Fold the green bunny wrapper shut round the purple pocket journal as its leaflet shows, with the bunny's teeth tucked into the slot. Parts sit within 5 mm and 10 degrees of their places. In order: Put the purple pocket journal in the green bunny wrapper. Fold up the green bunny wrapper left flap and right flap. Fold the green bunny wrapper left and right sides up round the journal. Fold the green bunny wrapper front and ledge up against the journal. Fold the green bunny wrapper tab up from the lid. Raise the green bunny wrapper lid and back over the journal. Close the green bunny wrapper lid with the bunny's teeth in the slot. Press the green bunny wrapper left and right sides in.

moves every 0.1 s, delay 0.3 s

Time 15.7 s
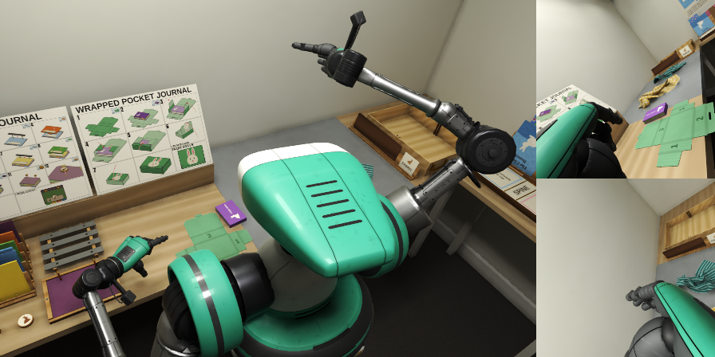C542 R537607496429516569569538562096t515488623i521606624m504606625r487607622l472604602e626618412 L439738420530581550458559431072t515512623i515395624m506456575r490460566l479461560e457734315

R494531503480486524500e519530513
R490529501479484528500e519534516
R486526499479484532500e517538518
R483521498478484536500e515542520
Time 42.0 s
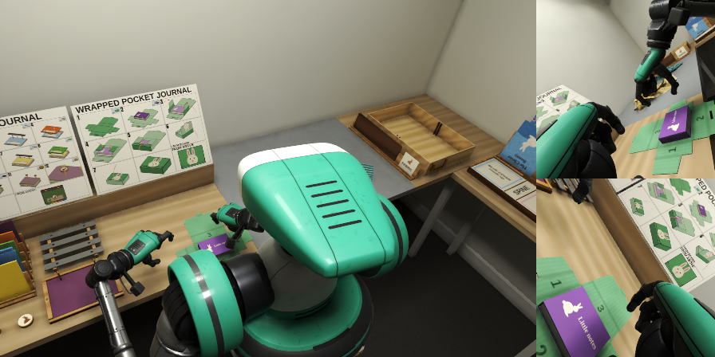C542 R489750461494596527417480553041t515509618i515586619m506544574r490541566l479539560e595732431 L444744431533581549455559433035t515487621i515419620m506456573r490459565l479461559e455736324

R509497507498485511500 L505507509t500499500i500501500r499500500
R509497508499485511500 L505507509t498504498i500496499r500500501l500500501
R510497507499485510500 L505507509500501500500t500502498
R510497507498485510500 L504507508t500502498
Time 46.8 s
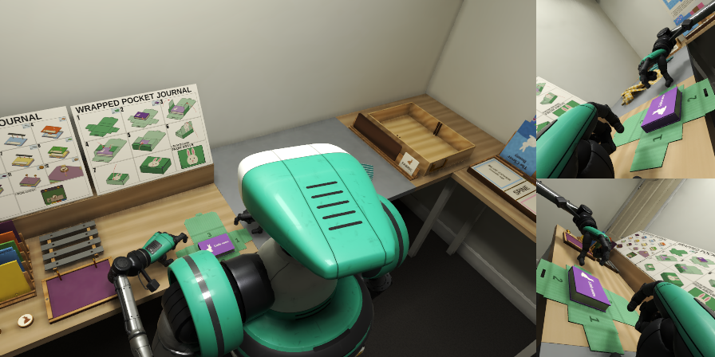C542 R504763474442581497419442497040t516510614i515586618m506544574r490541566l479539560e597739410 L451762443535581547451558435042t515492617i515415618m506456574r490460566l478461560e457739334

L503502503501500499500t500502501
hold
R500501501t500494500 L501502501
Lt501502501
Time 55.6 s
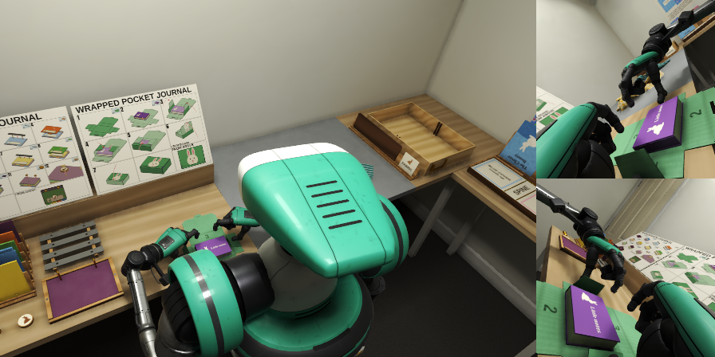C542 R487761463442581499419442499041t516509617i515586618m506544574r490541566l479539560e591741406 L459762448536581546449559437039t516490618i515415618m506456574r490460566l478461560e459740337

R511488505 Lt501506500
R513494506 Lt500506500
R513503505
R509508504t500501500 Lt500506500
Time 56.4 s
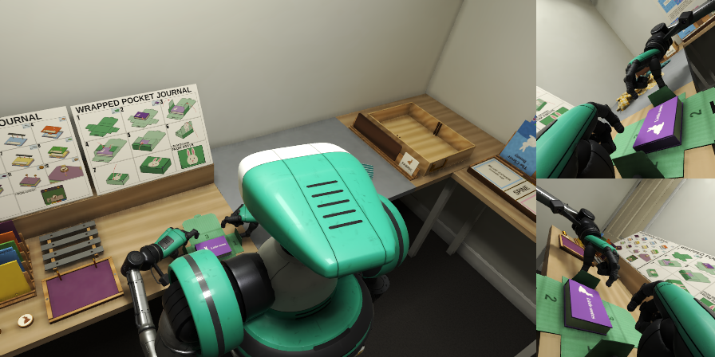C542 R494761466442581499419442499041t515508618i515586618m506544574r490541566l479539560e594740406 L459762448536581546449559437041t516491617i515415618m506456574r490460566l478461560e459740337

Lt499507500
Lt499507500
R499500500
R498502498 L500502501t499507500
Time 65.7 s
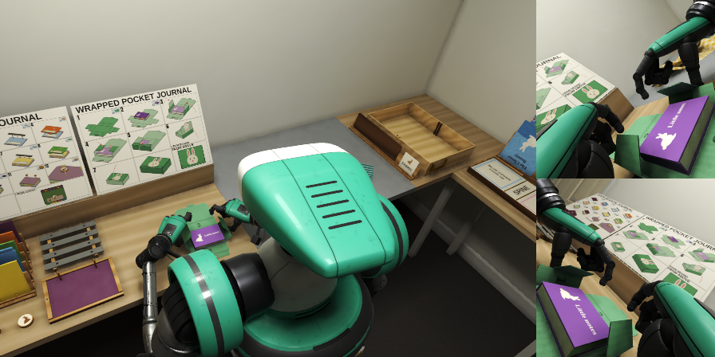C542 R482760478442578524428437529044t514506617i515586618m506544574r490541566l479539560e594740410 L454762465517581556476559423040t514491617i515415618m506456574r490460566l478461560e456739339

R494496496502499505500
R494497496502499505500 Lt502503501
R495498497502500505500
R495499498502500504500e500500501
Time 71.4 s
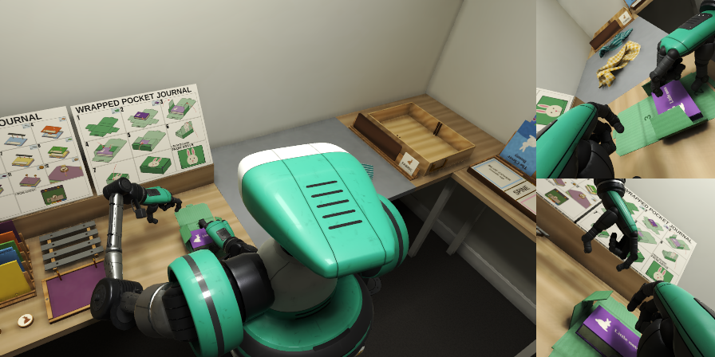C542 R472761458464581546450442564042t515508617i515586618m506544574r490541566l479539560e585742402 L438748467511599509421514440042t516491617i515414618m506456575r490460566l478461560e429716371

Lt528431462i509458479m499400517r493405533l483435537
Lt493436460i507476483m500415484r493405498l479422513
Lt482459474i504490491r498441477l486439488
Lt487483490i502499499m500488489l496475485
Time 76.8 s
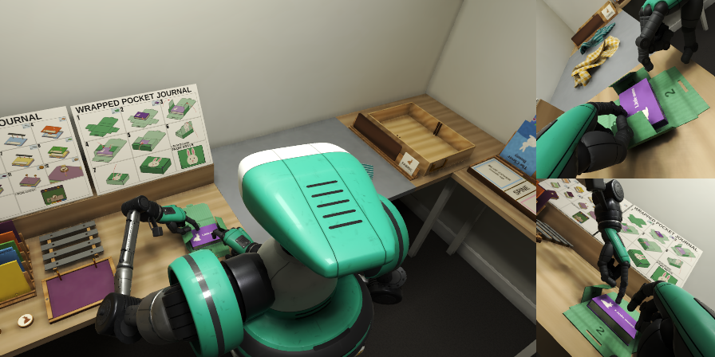C542 R485761448456581538439442553042t516508617i515586618m506544574r490541566l479539560e606736404 L450764461507600505419509442000t533422594i529390621m505460564r490462559l478462554e433723365

R499502503 L501509500i499503502
R500501502 Li499504502
Li499505502
Rt499500500
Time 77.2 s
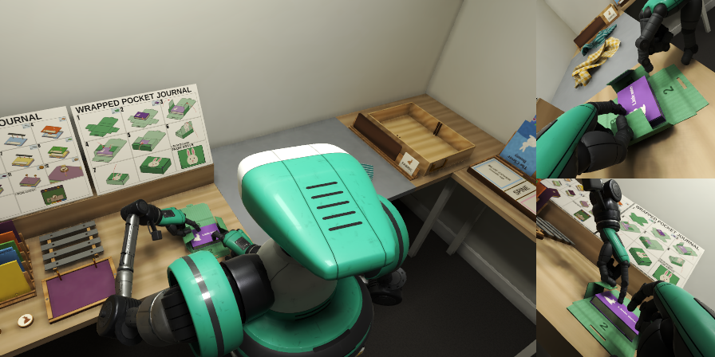C542 R485763449456581538439442553042t516508617i515586618m506544574r490541566l479539560e605737404 L449765461510599507419512443000t533422594i530387620m505460564r490462559l478462554e434723365

R500500502 Li499505502
R498501505500501500500 Li499506502
R497502508
R497501508500501500500 Li498507503
R497501507
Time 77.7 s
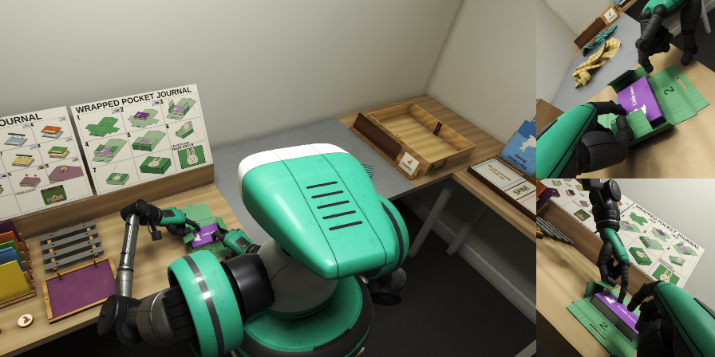C542 R485763449456581538439442553041t515508617i515586618m506544574r490541566l479539560e605737404 L450765461510599507419512443000t533422594i529388620m505460564r490462559l478462554e434723365

R498500505
R499500504t500500501 Li499507503
R499496504 Li499508503
R498493503
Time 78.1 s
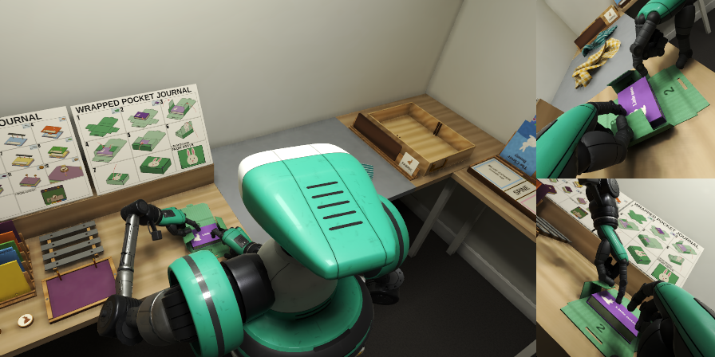C542 R484763451457581539439442554042t515508617i515586618m506544574r490541566l479539560e603737405 L450764461510599507419512443000t533422594i528388621m505460564r490462559l478462554e434723365

R498489504
R498487505t499503499 Li499508503
R497487507
R496488509t498504499e497499512 Li499509503
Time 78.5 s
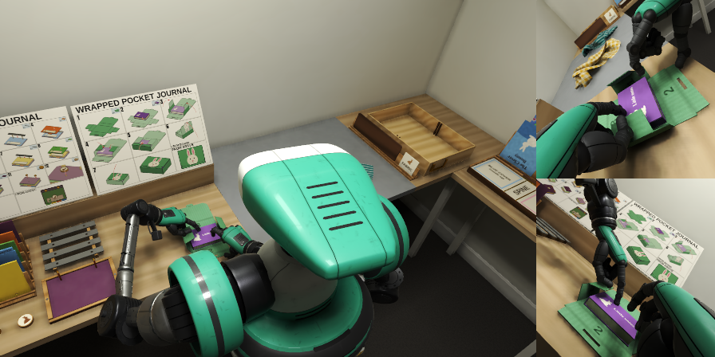C542 R484761452457582539439442554044t516506618i515586618m506544574r490541566l479539560e603737406 L450764461510599507419513443000t533422594i529389621m505460564r490462559l478462554e434723365

R495490511t498504499
R495493513
R493494516t499503499
R492495518t499502499
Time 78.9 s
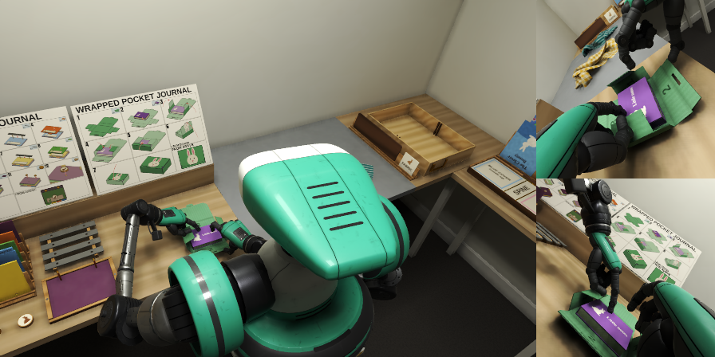C542 R483755454457581539439442554043t515507618i515586618m506544574r490541566l479539560e602737411 L450764461510599507419512443000t533422594i528389621m505460564r490462559l478462554e434723365

R491499521
R490502522 Li500509503
R491503519t500499501 L499509499498500504500
R492503516
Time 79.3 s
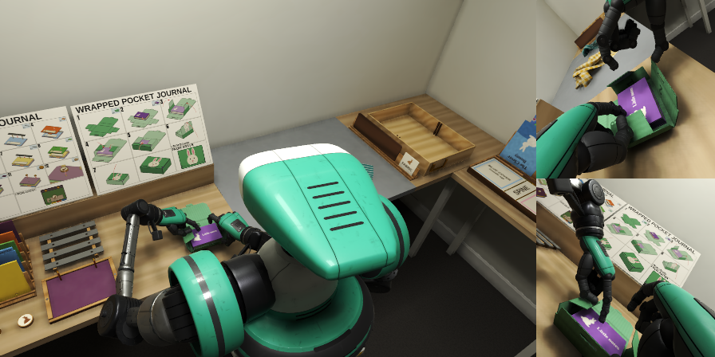C542 R480752460457581539440442554040t514510616i515586618m506544574r490541566l479539560e598737416 L450764461510599507419512443000t533422594i528389621m505460564r490462559l478462554e434723365

R494506514 Li499510503
R495509513t501500501
R496510509
R499509503 Li502511503
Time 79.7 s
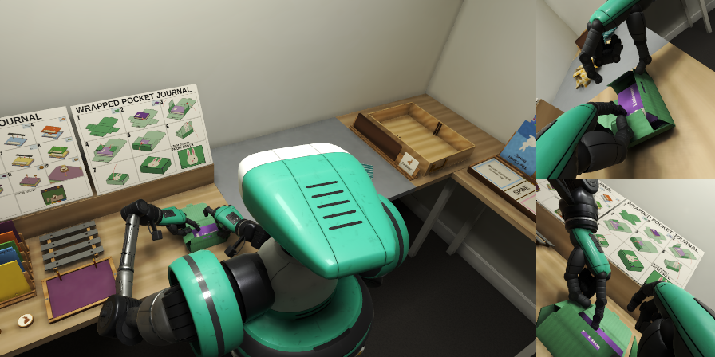C542 R476753467457581539440442555042t514508617i515586618m506544574r490541566l479539560e594737419 L450764461510599508419513443000t533422594i529389621m505460564r490462559l478462554e434723365

R501506497
R503504493t500498501 L500509498
R504503490t500495500e507500496
R506501489t500493500e508499495 Li502512504
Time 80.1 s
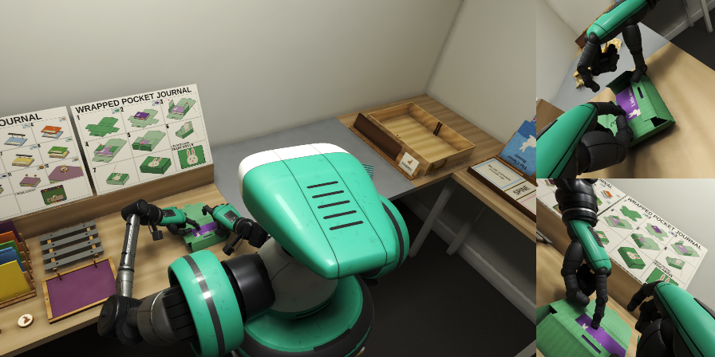C542 R475756470457581539440442555039t515511617i515586618m506544574r490541566l479539560e594737419 L450764461510599508419512442000t533422594i527389621m505460564r490462559l478462554e434723365

R506502487t501491500
R506505486t500492500
R506509487t501491501
R505513489t502490501 Li502512504
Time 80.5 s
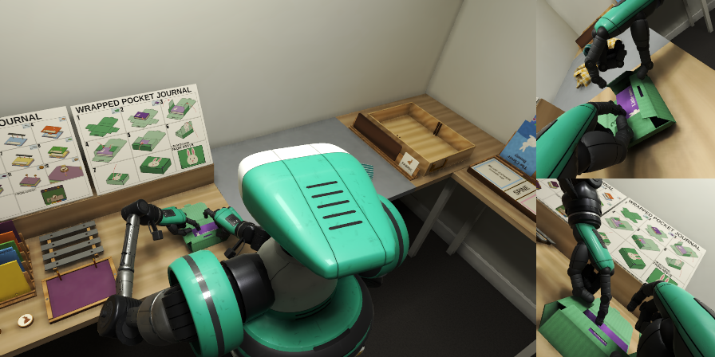C542 R477755466457581539440441554038t515512617i515586618m506544574r490541566l479539560e596737416 L450764462510599508420513442000t533422594i528389621m505460564r490462559l478462554e434723365

R503517493t502489502
R501519498t502489502 Li502512504
R499513502t501496501
R500502499t500503500 Li502513504
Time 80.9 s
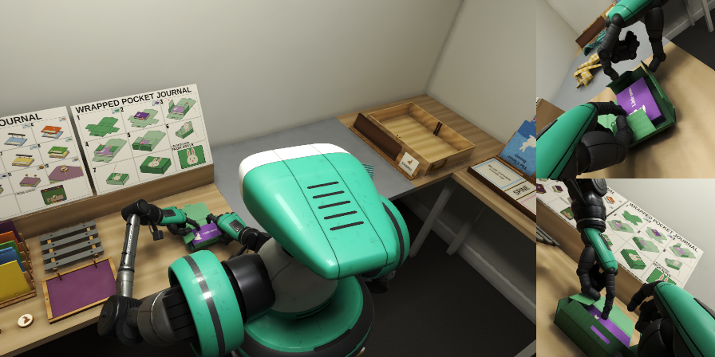C542 R480757460457581539440442554040t514510616i515586618m506544574r490541566l479539560e599738412 L450764461510599508420512442000t533422594i528390621m505460564r490462559l478462554e434723365

R503496493t499506499
R506493488
R507496487
R505499488t500501500 Li501513503
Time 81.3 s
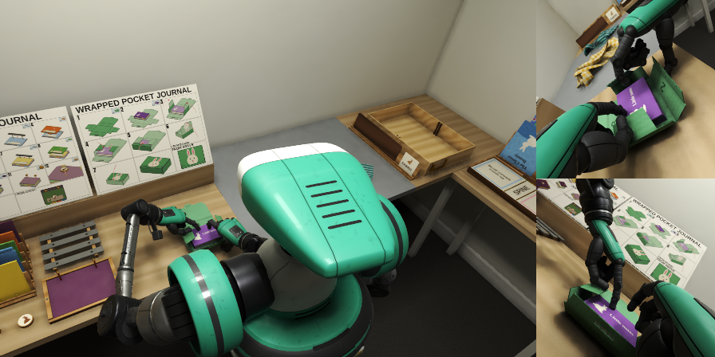C542 R480761459457581539440442554046t516504618i515586618m506544574r490541566l479539560e600738410 L450764462510599508420513442000t533422594i529389621m505460564r490462559l478462554e434724365

R503503492
R501506498
R498507504
R496505508
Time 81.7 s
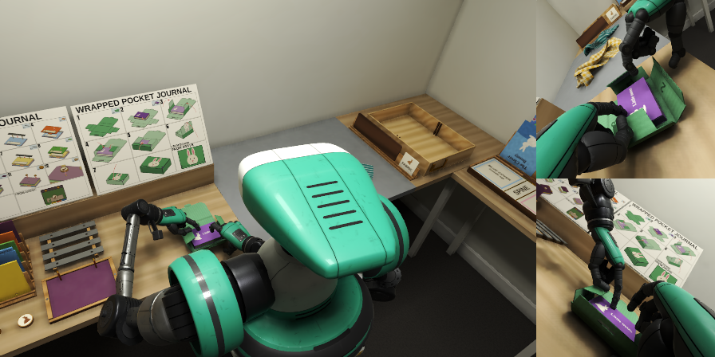C542 R483760454457581539440442554042t515508617i515586618m506544574r490541566l479539560e603737406 L450764462510599508420513442000t533422594i529390621m505460564r490462559l478462554e434724365

R494502511
R494500513e494500513 Li500513504
R494496514 Li500514504
R494493514
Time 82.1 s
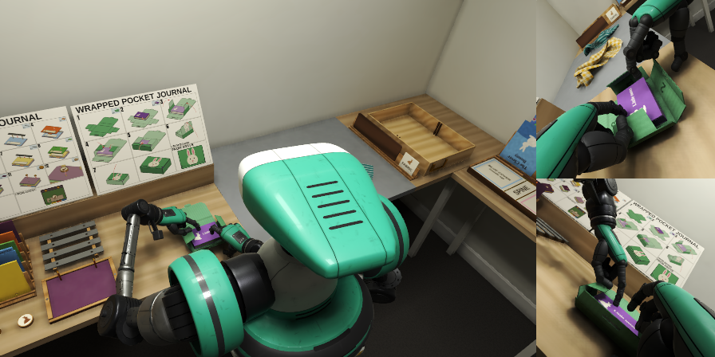C542 R482762455457581539440442554042t515508617i515586618m506544574r490541566l479539560e601738407 L450764462510599508420513442000t533422594i529390621m505460564r490462559l478462554e434724365

R494493512
R495493511
R497496508
Li501514505
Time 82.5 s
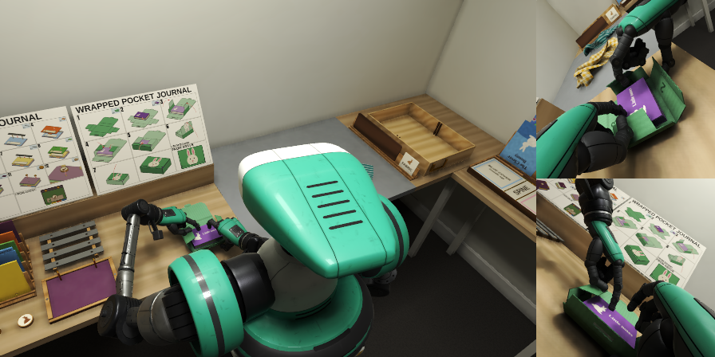C542 R479760461457581539440442554042t515508617i515586618m506544574r490541566l479539560e598738413 L450764462510599508420513442000t533422594i529390621m505460564r490462559l478462554e434723365

R502500495
R506499486
R510498478 Li500513504
R511498477 Li501512504
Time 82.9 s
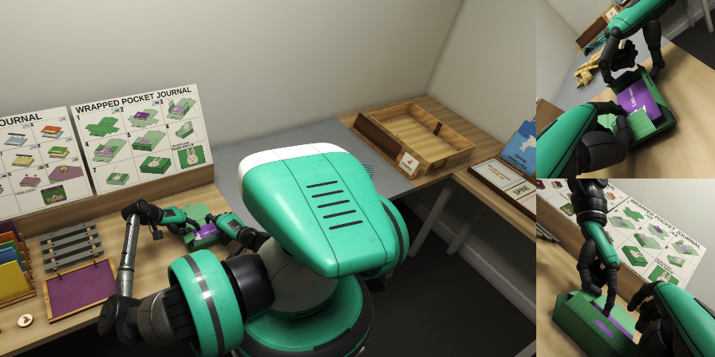C542 R478759463457581539440442554042t515508617i515586618m506544574r490541566l479539560e598738414 L450764462510599508420513442000t533422594i529390621m505460564r490462559l478462554e434723365

R506499485
Li501512503
Li501512503
R500500501
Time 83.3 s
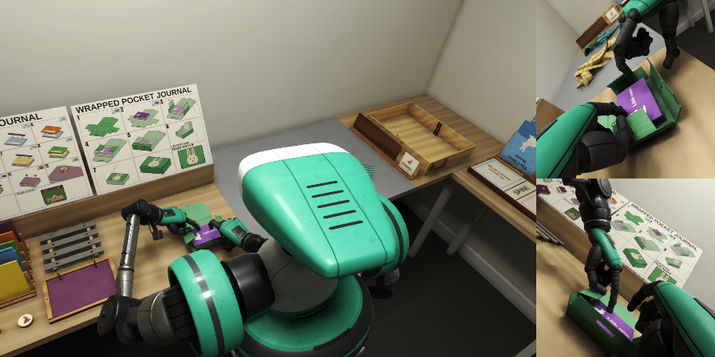C542 R483758454457581539440441554042t515508617i515586618m506544574r490541566l479539560e602737408 L450764462510599508420513442000t533422594i529390622m505460564r490462559l478462554e434723365

Li500513503
R500499502
R499496508500497500500
R498492514500495500500
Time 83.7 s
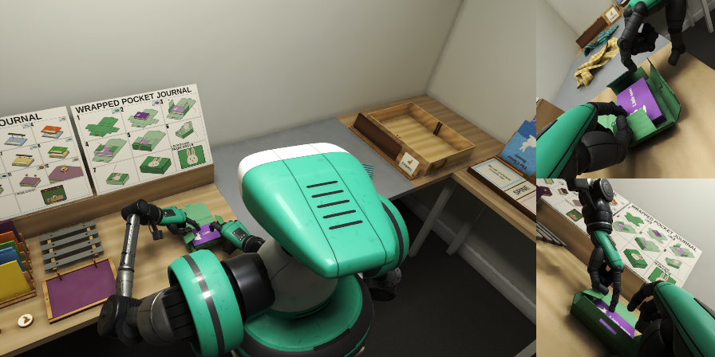C542 R483758454457581539440442554042t515508617i515586618m506544574r490541566l479539560e602737407 L450764462510599508420513442000t533422594i529390622m505460564r490462559l478462554e434723365

R495492518e500495525 Li501513504
R492493519
R490495519
R490496520
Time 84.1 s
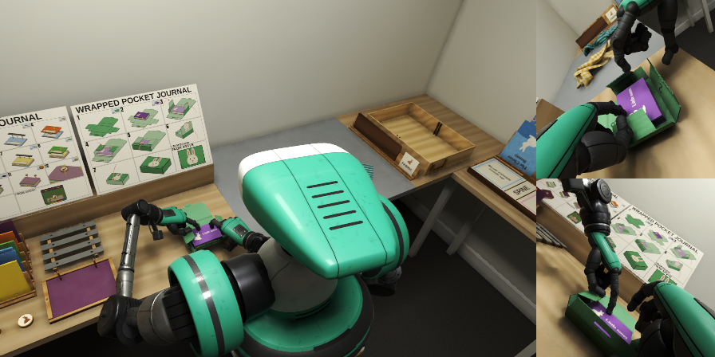C542 R482755458455581537437441552042t515508617i515586618m506544574r490541566l479539560e602736415 L450764462510599508420513442000t533422594i528390621m505460564r490462559l478462554e434724365

R491499519
R492502516500499500500
R494504511 Li501514504
R496506507500500500500
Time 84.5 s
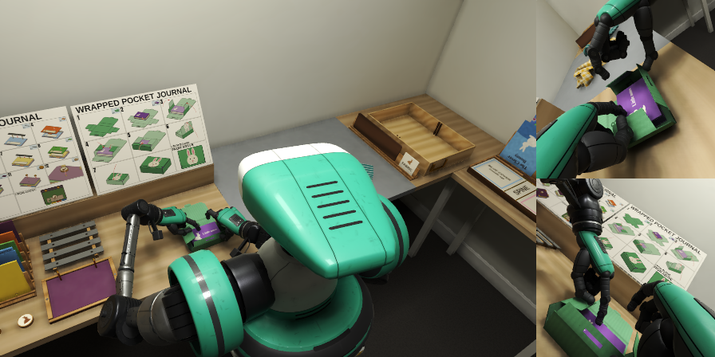C542 R478753466455581537437442552042t515508617i515586618m506544574r490541566l479539560e598736421 L450764462510599508420513442000t533422594i529390621m505460564r490462559l478462554e434724365

R498507504
R499506502
R499505501
hold
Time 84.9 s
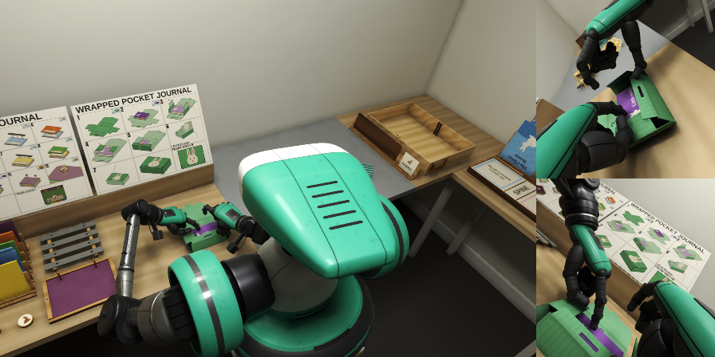C542 R475755470455581537437442551041t515509617i515586618m506544574r490541566l479539560e596736423 L450764462510599508420513442000t533422594i529390621m505460564r490462559l478462554e434724365

hold
Rt500498501
R499502503
R498500504
R498500505
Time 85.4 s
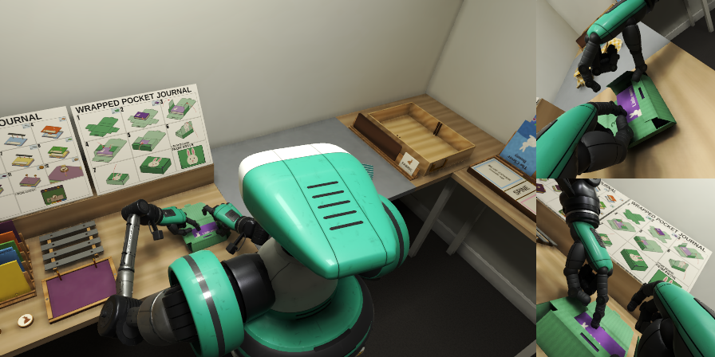C542 R475755470455581537437442552041t515509617i515586618m506544574r490541566l479539560e595736423 L450764462510599508420513442000t533422594i529390621m505460564r490462559l478462554e434724365

R498502505
R498505503
R499506501
R501505499
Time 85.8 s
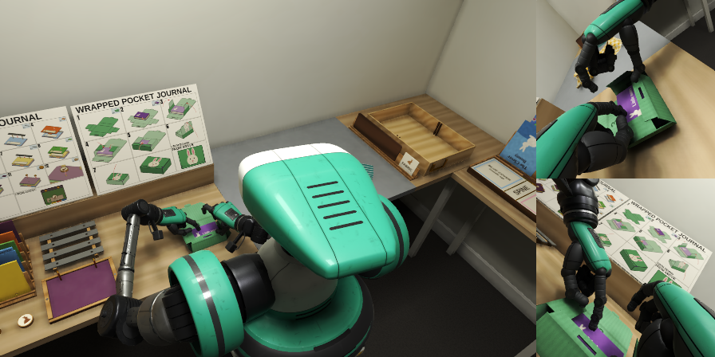C542 R475755472455581537437442552042t515508618i515586618m506544574r490541566l479539560e595735423 L450764462510599508420513442000t533422594i529390621m505460564r490462559l478462554e434724365

R502503496
R502502496
R502501497t500495500
R501502499
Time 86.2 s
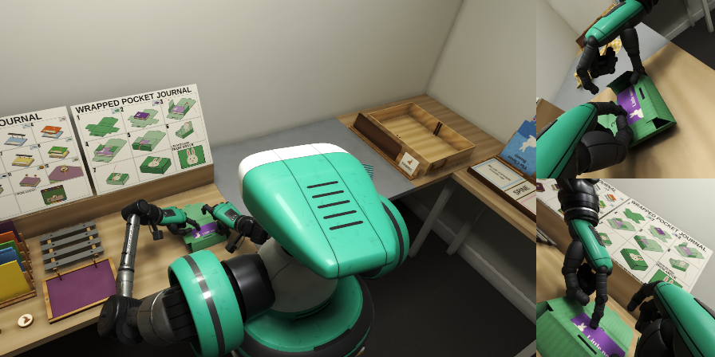C542 R475756471455581537437442551039t514511618i515586618m506544574r490541566l479539560e595736423 L450764462510599508420513442000t533422594i529390621m505460564r490462559l478462554e434724365

Rt501493500
Rt501493500
Rt501492500
Li500514505
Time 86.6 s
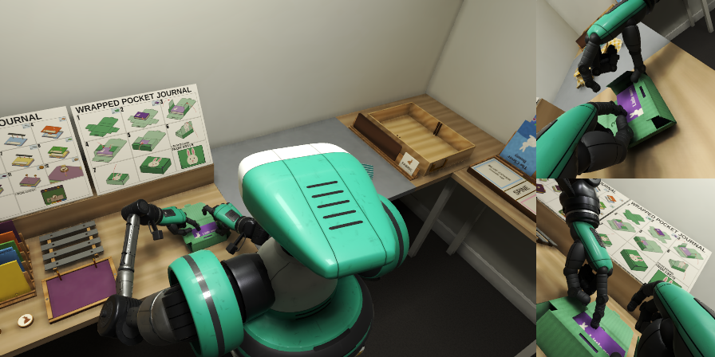C542 R475755470455581537437441551038t514511617i515586618m506544574r490541566l479539560e595736422 L450764462510599508420513442000t533422594i529390621m505460564r490462559l478462554e434724365

Rt501492500
Rt501492500
Rt501492500 Li501513504
Rt501492500
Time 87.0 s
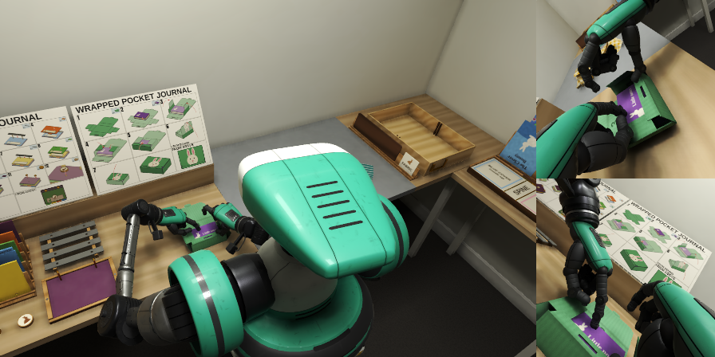C542 R475755470455581537437441551040t515510617i515586618m506544574r490541566l479539560e595736422 L450764462510599508420513442000t533422594i529390622m505460564r490462559l478462554e434724365

Rt501492500
hold
R501504499
R503503495
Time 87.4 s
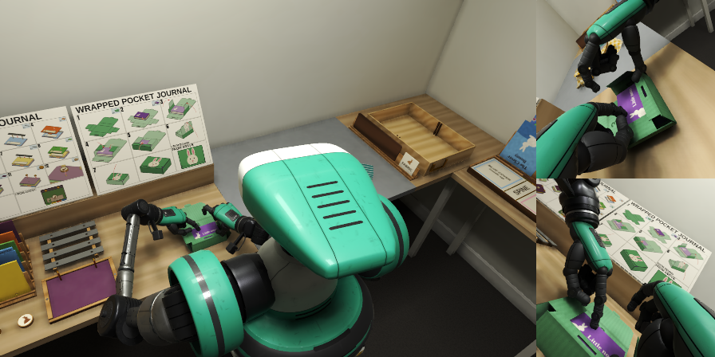C542 R475755470455581537437441551041t515509617i515586618m506544574r490541566l479539560e595736422 L450764462510599508420513442000t533422594i529390622m505460564r490462559l478462554e434724365

R504503492 Li501512503
R505503491
R505503491t500493500
R505503492t500495500 Li500513503
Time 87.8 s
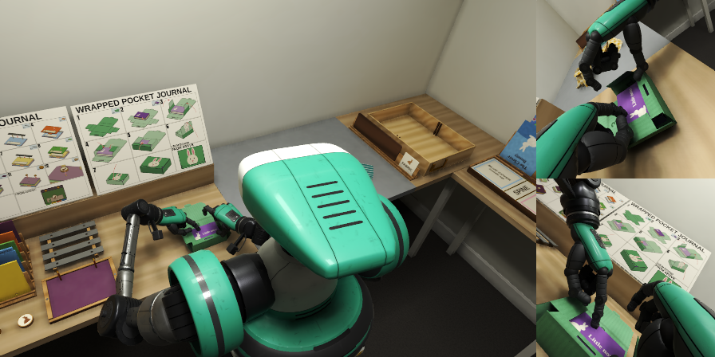C542 R476755469455581537437442551042t515508617i515586618m506544574r490541566l479539560e596736421 L450764462510599508420513442000t533422594i529390622m505460564r490462559l478462554e434724365

R504503493t499497499
Rt498499499
Li500514503
hold
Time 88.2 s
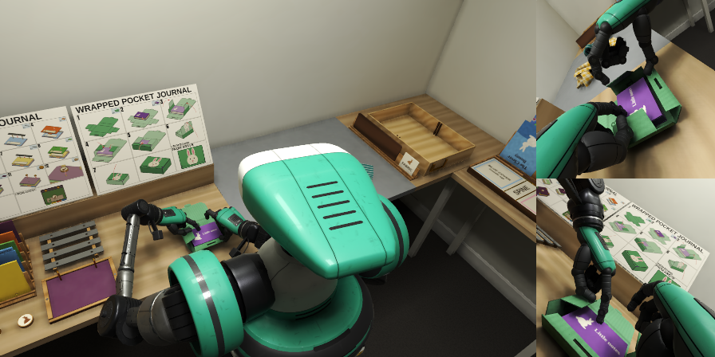C542 R478755465455581537437442551045t516504617i515586618m506544574r490541566l479539560e599736418 L450764462510599508420513442000t533422594i529390621m505460564r490462559l478462554e434724365

hold
Li500515504
R500501500t498498500
R502504497
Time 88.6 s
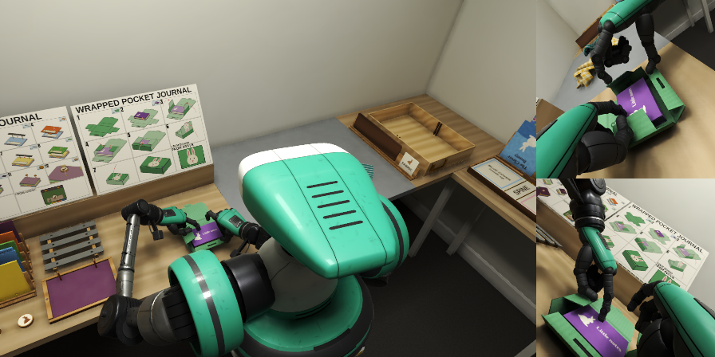C542 R479756465455581537437442551045t515505616i515586618m506544574r490541566l479539560e599736418 L450764462510599508420513442000t533422594i529390621m505460564r490462559l478462554e434724365

R503507494e504500496
R503509493t499497500
R502509495 Li500516504
R501509498 Li500516505
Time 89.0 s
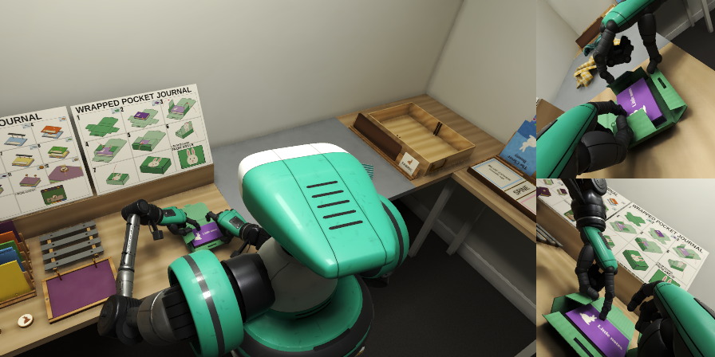C542 R479757463455581537437442551045t514505616i515586618m506544574r490541566l479539560e600736417 L450764462510599508420513442000t533422594i529390621m505460564r490462559l478462554e434724365

R500508500
R500506500t500498499
R500504500 Li501514504
R500502500t501497500 Li501514504
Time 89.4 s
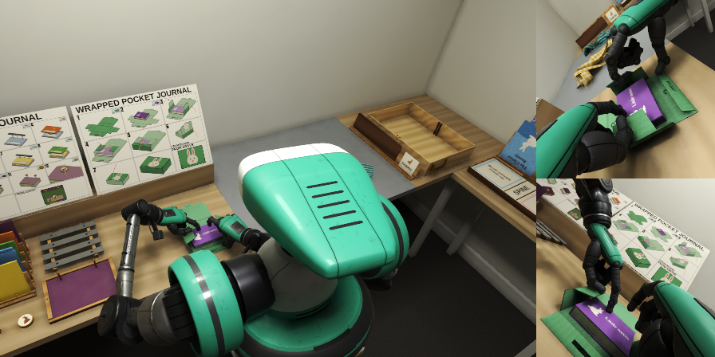C542 R480760461455581537437442551046t513504616i515586618m506544574r490541566l479539560e601737415 L450764462510599508420513442000t533422594i529391621m505460564r490462559l478462554e434724365

R501499498t501497500
R503496493t501496500
R505495490t501497500
R506497488 L499510497
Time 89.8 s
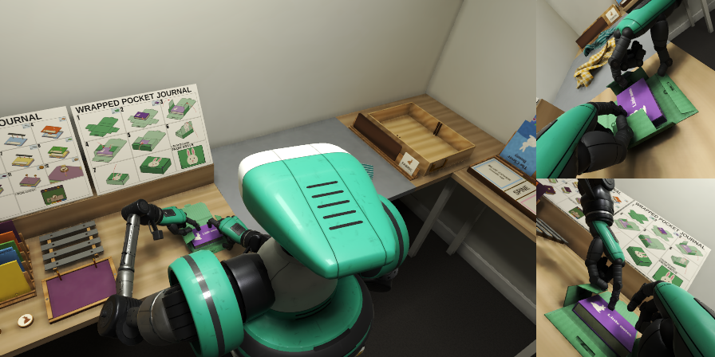C542 R481761461455581537437442551046t514503615i515586618m506544574r490541566l479539560e601737414 L450764462510599508420513442000t533422594i529390621m505460564r490462559l478462554e434724365

R506500489t501505502
R503504493t501507502
R500506499
R498506504t500503500
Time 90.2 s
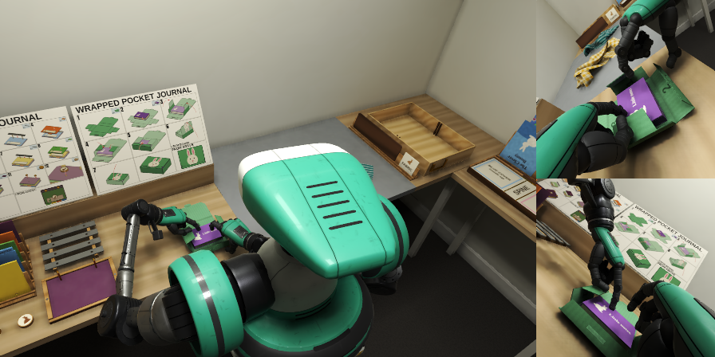C542 R483760456455581537437442551048t515501616i515586618m506544574r490541566l479539560e604736410 L450764462510599508420513442000t533422594i529390621m505460564r490462559l478462554e434724365

R496505509
R494502512
R493500513 Li500514504
R492495513
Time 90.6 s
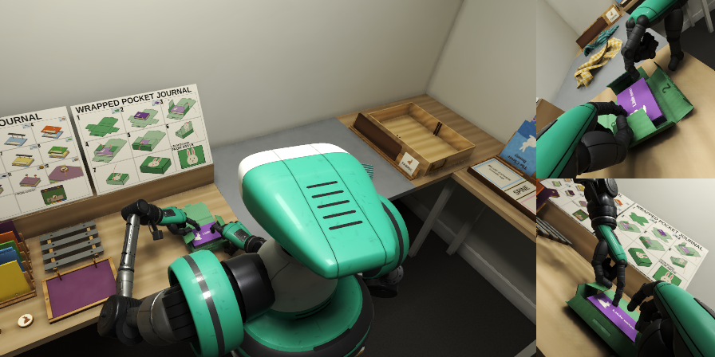C542 R483762457455581537437442551042t515508617i515586618m506544574r490541566l479539560e603737410 L450764462510599508420513442000t533422594i529390621m505460564r490462559l478462554e434724365

R493493513
R494493512t500501500
R495494511e496498513
R496496508t499501500
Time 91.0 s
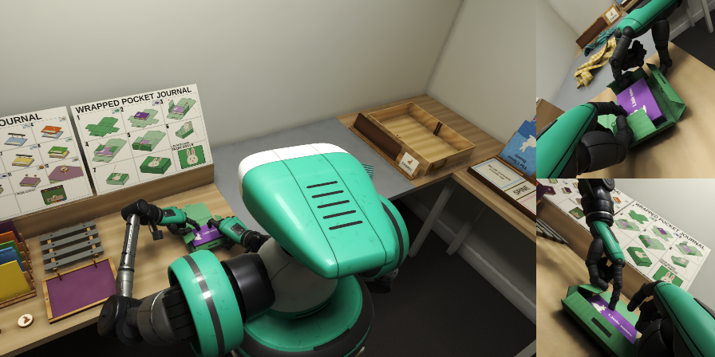C542 R480760462455581537437442551043t515507617i515586618m506544574r490541566l479539560e600737414 L450764462510599508420513442000t533422594i529390621m505460564r490462559l478462554e434724365

R499499503t499502500
R503500494
R507499486
R510498479t499502500
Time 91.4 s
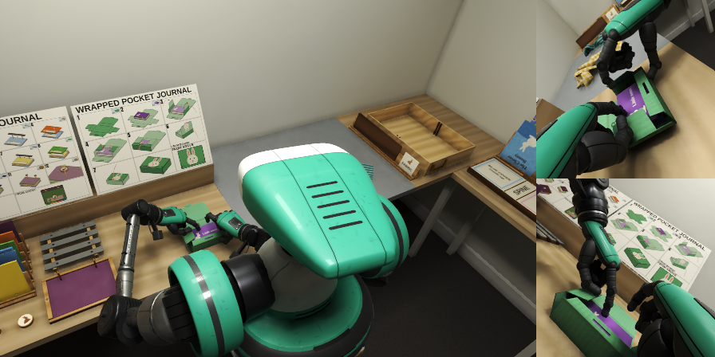C542 R478759465455581537437442551043t516507617i515586618m506544574r490541566l479539560e599736418 L450764462510599508420513442000t533422594i529390621m505460564r490462559l478462554e434724365

R511498478t499501500
R507499487t500499500
hold
hold
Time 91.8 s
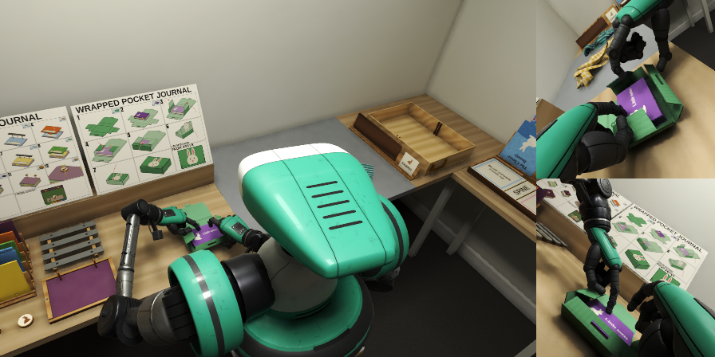C542 R483758457455581537437441551040t515509617i515586618m506544574r490541566l479539560e604736412 L450764462510599508420513442000t533422594i529390621m505460564r490462559l478462554e434724365

hold
hold
R500501500
R500506501500499500500 Li499514504
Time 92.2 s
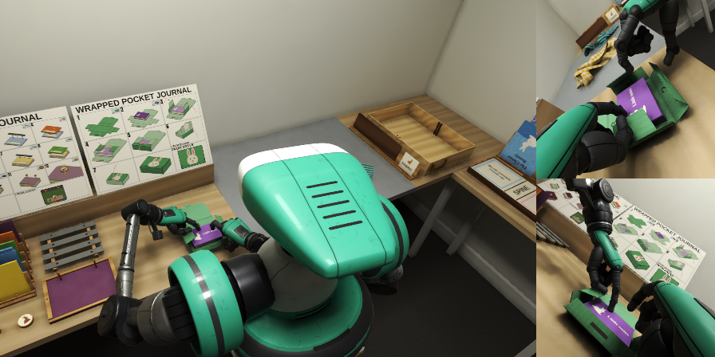C542 R483758456455581537437442551042t515508617i515586618m506544574r490541566l479539560e604736411 L450764462510599508420513442000t533422594i529390621m505460564r490462559l478462554e434724365

R499512503500498500500
R497511508
R494506512
R492501514
R492498514e493499515
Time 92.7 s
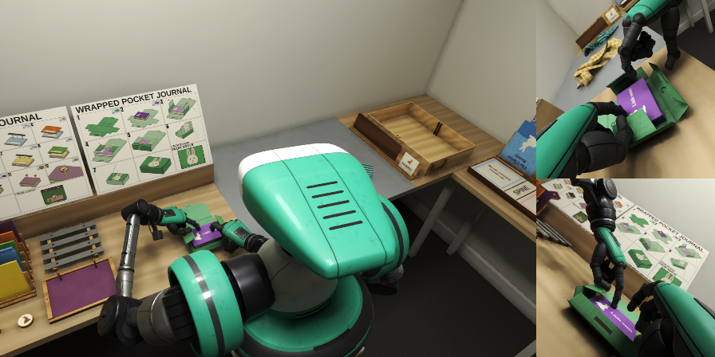C542 R483761457454581536436441550042t515508617i515586618m506544574r490541566l479539560e604736412 L450764462510599508420513442000t533422594i528390621m505460564r490462559l478462554e434724365

R493495513
R494494511 Li500514505
R495496509
R496497508t500501500
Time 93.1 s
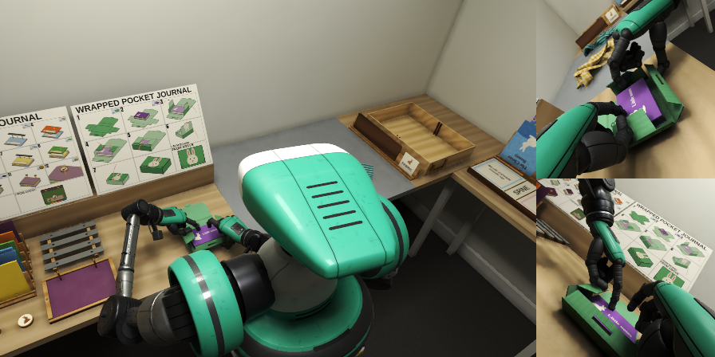C542 R479761463454581536436441550042t515507617i515586618m506544574r490541566l479539560e601736417 L450764462510599508419513442000t533422594i528390621m505460564r490462559l478462554e434724365

Li500515504
Rt499503499
hold
Rt498504499
